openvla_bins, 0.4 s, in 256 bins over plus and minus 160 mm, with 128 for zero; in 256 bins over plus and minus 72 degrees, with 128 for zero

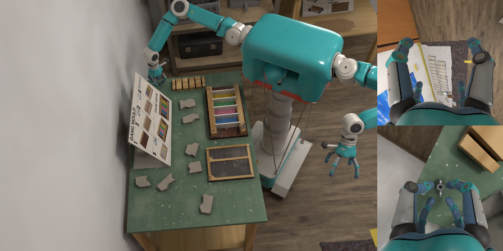R -179 -260 2015, 12 56 82, -17 82 -54, 36, tips 0 -25 123, 25 0 123, 0 25 123, -25 0 123. L 646 182 1453, 0 88 48, -59 -39 71, 124, tips 0 69 123, 68 0 123, 0 -69 123, -68 0 124. Base. Camera 1509, -11 -56 -82

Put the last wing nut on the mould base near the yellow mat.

130 137 141 128 128 128 73 128 128 128 128 128 128 128 128 128 128 128 128 128 128 128 128 128 128 250 128 128 128 128 128 128 128 128 128 128 128 128 128 128 128
